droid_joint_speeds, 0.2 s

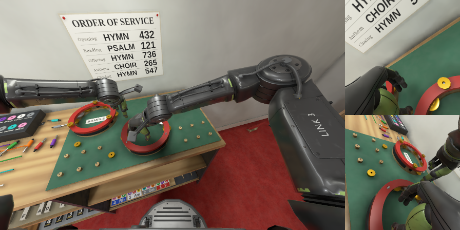R joints 105 7 -108 106 70 -44 52, 390 137 90, 0 0 -100, 51 86 0, 44, tips 15 17 125, 24 76 125, 7 76 125, -10 40 66, -21 39 60. L joints 114 47 -122 111 62 -71 95, 524 245 102, 0 0 -100, -91 -41 0, 38, tips 15 -20 124, 24 -73 125, 6 -73 125, -10 -40 66, -21 -39 59. Torso joints 344. Base. Head 0 46. Camera 104 3 514, 70 0 -72, 0 -100 0

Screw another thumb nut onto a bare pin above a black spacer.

[-0.06, -0.22, 0.02, -0.30, 0.18, 0.08, -0.26, 0.54, 0.000, 0.000, 0.000, 0.000, 0.000, 0.000, 0.000, 0.000, 0.000, 0.000, 0.000, 0.000, 0.000, 0.000, 0.000, -0.04, -0.21, 0.02, -0.17, 0.24, -0.73, 1.06, 0.60, 0.000, 0.000, 0.000, 0.000, 0.000, 0.000, 0.000, 0.000, 0.000, 0.000, 0.000, 0.000, 0.000, 0.000, 0.000, -0.003, 0.000, 0.000, 0.00, 0.00, 0.00]
